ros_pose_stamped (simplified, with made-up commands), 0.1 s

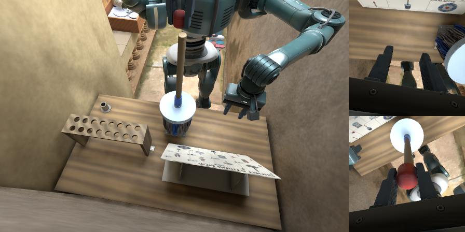R 364 -186 627, -1 0 -100, -57 -82 1, 29. L 490 -5 348, 0 0 -100, -51 -86 0, 43. Base. Camera 726 -279 841, -47 11 -87, 21 98 2
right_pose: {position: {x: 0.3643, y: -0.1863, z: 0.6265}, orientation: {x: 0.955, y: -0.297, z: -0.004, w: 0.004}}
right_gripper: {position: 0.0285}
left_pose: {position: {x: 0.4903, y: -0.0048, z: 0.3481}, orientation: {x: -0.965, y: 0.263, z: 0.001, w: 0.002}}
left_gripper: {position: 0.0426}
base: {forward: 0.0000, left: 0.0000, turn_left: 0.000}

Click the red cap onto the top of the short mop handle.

right_pose: {position: {x: 0.3525, y: -0.1743, z: 0.6373}, orientation: {x: 0.972, y: -0.235, z: -0.006, w: 0.003}}
right_gripper: {position: 0.0000}
left_pose: {position: {x: 0.4905, y: -0.0050, z: 0.3481}, orientation: {x: -0.965, y: 0.263, z: 0.001, w: 0.002}}
